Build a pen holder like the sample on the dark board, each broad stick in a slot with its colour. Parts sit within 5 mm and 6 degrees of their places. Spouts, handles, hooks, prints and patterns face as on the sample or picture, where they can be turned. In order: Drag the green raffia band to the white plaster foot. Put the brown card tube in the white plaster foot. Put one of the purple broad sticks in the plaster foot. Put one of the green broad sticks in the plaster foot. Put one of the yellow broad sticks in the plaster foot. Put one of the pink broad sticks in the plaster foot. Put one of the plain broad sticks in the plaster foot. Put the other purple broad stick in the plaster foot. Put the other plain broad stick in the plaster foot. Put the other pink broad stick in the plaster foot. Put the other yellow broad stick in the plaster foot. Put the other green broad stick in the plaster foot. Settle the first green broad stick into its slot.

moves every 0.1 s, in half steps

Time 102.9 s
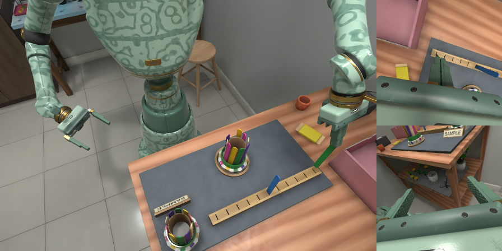C555 R412665356585533459455507411110e350612439 L597629325518593468414499448000e594559409

L449470562502464501500
L428490550502464501500e504486508
L412498535501462503500e494488483
L406500529501462503500
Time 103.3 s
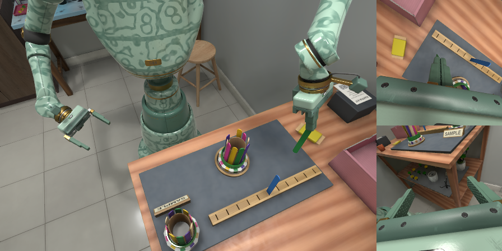C555 R412665356585533459455507411110e350612439 L581627334525593475432499427000e595556412

L407502531502462501500
L406502533502462501500
L409500532502462501500
L410502530501462503500
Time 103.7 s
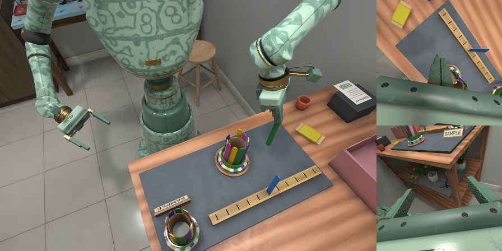C555 R412665356585533459455507411110e350612439 L561627341532594484456499410000e591556402

L410502530501464503500
L409500532504464501500e456500436
L412500525502464501500e451500437
L417500511501464503500
